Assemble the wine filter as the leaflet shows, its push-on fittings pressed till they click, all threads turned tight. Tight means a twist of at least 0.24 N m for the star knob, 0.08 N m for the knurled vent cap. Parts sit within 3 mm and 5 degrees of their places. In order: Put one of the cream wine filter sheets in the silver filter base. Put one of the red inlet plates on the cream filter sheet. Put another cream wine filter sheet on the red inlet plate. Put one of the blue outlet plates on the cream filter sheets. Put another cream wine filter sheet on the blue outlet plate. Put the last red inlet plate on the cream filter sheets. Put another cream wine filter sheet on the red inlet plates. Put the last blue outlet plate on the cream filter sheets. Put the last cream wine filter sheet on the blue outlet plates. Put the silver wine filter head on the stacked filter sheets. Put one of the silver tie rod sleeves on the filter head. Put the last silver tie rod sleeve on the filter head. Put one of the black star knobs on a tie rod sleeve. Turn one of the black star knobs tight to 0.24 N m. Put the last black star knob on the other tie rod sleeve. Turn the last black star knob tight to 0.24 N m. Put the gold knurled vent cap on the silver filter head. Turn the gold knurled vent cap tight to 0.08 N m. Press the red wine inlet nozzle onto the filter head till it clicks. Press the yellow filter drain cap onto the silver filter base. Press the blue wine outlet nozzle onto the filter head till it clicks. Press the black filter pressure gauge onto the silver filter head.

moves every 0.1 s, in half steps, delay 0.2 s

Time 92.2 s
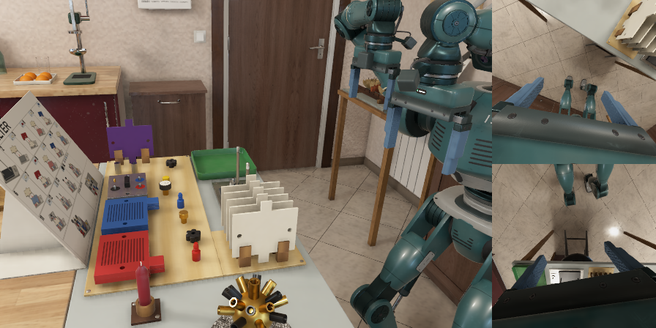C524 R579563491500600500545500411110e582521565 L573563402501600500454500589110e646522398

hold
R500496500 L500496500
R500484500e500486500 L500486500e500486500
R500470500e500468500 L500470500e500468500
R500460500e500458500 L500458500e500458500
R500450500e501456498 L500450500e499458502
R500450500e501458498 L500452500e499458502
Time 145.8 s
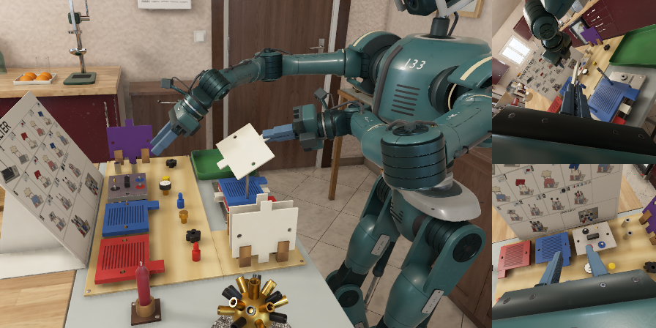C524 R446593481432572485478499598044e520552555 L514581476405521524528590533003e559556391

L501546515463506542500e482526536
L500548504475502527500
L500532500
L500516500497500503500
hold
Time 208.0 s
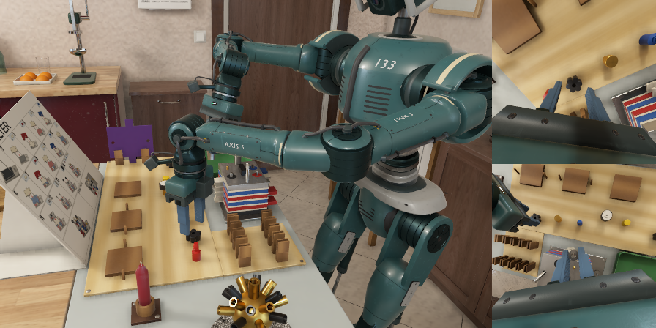C524 R483592477475594477437503578017e491542566 L474619434501600500547500588046e544562409

R571476461494466504500
R547488473495474502500
R522502487497486501500
R508514497
hold
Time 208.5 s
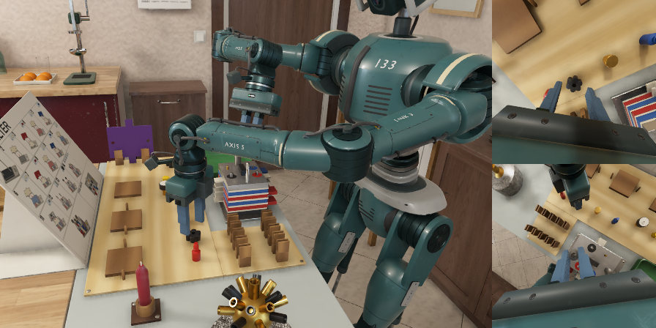C524 R503585465481592465416503555017e489539556 L474619434501600500547500588046e544562409

R500504500
hold
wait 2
R500504500
R500510500
R500514500499498502500
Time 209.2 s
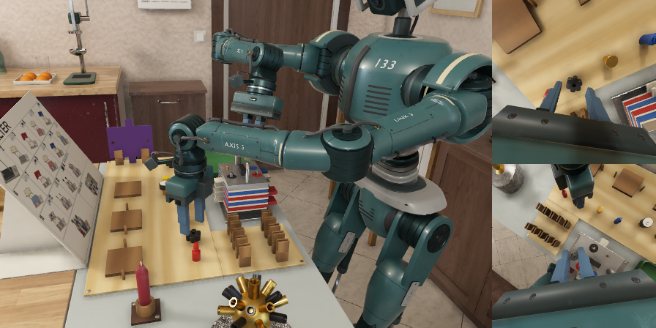C524 R503587465481592465416503554017e489540555 L474619434501600500547500588046e544562409

R498516499
R498520499
R498522499
R497526501 L500508500
R499530502 L502518501
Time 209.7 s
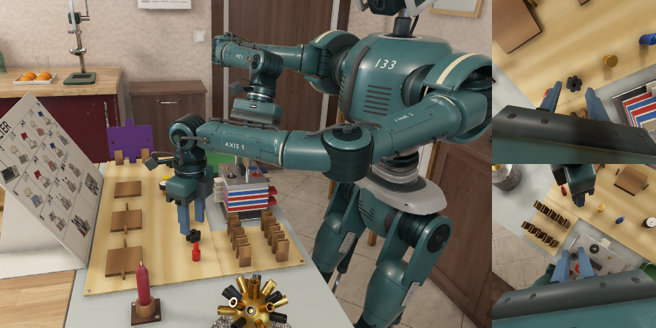C524 R503591465480591465415502553017e489542555 L474619434501600500547500588046e544562409

R500536500501500503500 L502524501
R499538497503500503500 L501526498
R499530497 L500524500
R500516500 L500518500499500502500
R500508500499500502500 L500510500
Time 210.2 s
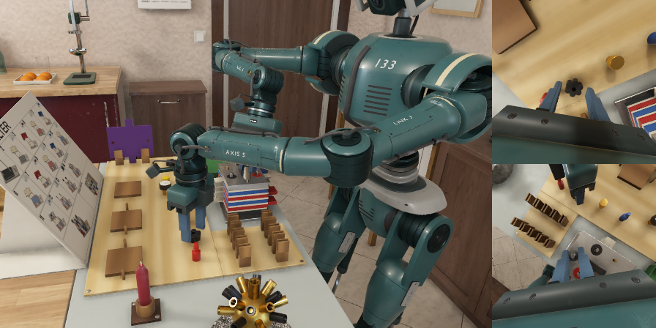C524 R503601465479592466415500553016e488547554 L474625434501600500547499588046e544565409

L501504498
hold
R500500500500500500512 L500500500500500500460
L500500500500500500460
L500500500500500500460
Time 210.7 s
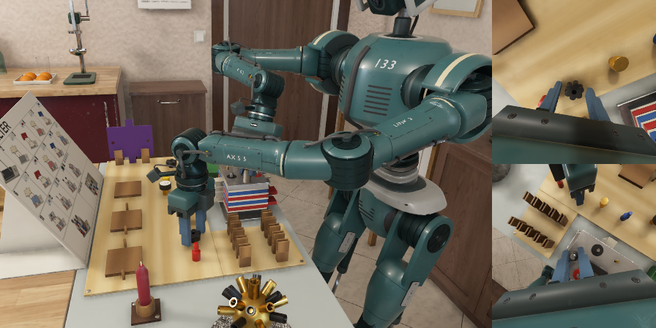C524 R503602465478591466415500553017e488548554 L474627434500600500547500588045e545566409

hold
hold
hold
R500484500
R500464500
R499438504501502498500e502462501
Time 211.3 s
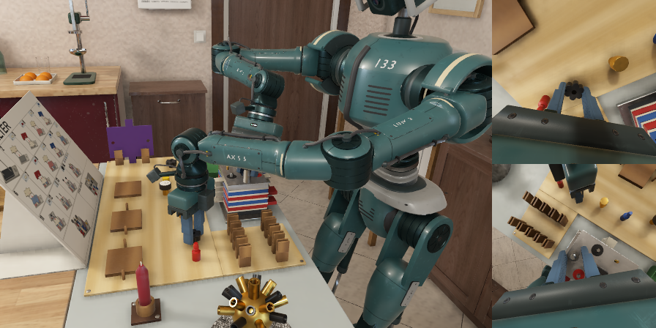C524 R503602465478591466415500553028e488548554 L474627434500600500547500588031e545566409

R492424510501504496500e503454508 L500498500
R479448526505508493500e505470526 L500484500500498500500
R464486544508512490518e506492545 L501470503500492500500
R444516564509514488500 L507458509500472500500
R429538580509516488500 L516456519500450500500
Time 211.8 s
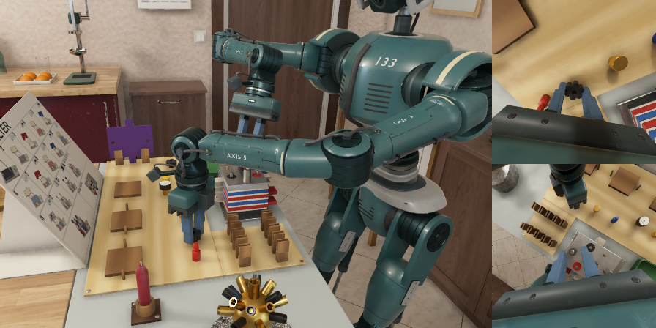C524 R501587468480593468417501556028e489540557 L475625434500600500547500588031e545565409

R424550589509518486500 L531454531501428498500
R421550590511518487500 L543448544501412498500e506488483
R419550589512518490500 L552442554499404497500e505486487
R420550592512520490500 L557438558499402497500e503490493
R420550592511520489500 L558436563501404498500
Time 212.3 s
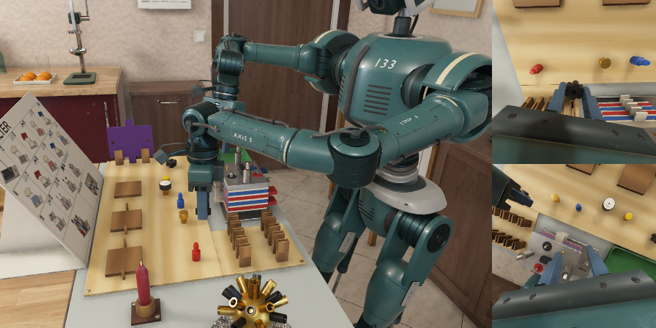C524 R482597490487597479428505569046e494545577 L481613441500600500495500600031e546562405

R420550592512518490500 L558434563501404498500e493486506
R420550592512518492500 L556436560501404498500e491452501
R422548588512520492500 L553440557500404500500e493422495
R429542580514518492500 L544454547500414500500e494424500
R443534566513516494500 L532470534501430498500e496446505
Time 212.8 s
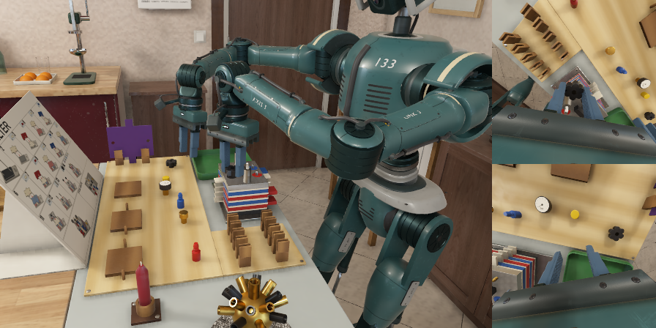C524 R461611516495600492441504581046e499549587 L496595457501600500417501556031e545556404

R460524543508512497500 L518494520501456498500e499478502
R478514524505506498500 L507512509503480499500e500500500
R492506510 L501512503501492498500
R497500501 L500504500500498500500
hold
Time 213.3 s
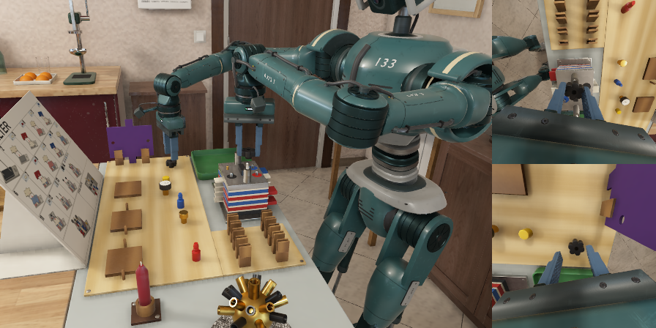C524 R448620532501600501453500588046e498551585 L504589465501600500400501505031e545545404

hold
hold
hold
L498504499
L498508499
L498514499
